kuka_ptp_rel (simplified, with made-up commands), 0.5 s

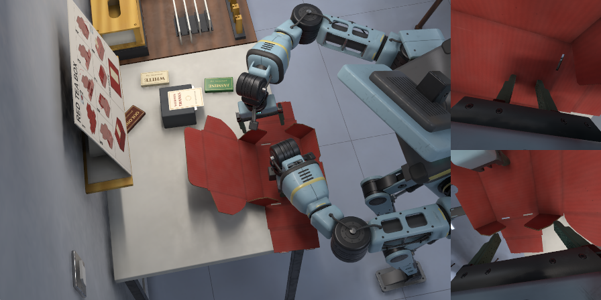R joints 133 36 -91 87 -74 100 -34, 542 -194 911, -16 2 -99, 99 -5 -16, 110. L joints 123 8 -92 84 89 -88 73, 518 -18 815, 1 0 -100, 6 100 0, 42. Torso joints 306. Base. Camera 766 784 2468, -5 -51 -86, -98 18 -5

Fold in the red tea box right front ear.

R: PTP_REL {A1 -0.55, A2 -0.36, A3 -0.46, A4 -0.20, A5 -0.77, A6 -0.56, A7 1.00}
L: PTP_REL {A1 -0.02, A2 0.06, A3 0.00, A4 0.02, A5 0.00, A6 0.02, A7 -0.04}
L: GRIP(41.9)
